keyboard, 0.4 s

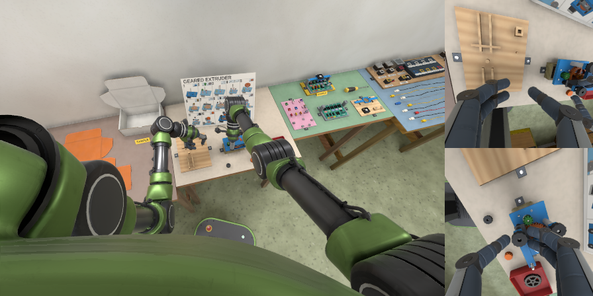R 50 845 452, 0 100 4, 5 -4 100, 27, tips 0 -23 145, 12 22 147, -12 22 146. L -123 825 434, 23 97 6, 94 -24 23, 29, tips 0 24 145, 12 -23 146, -12 -23 146. Base. Head 13 63. Camera 961, 0 89 45, 100 0 0

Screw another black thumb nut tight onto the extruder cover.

R> d1 w2 q46 x1 L> x1
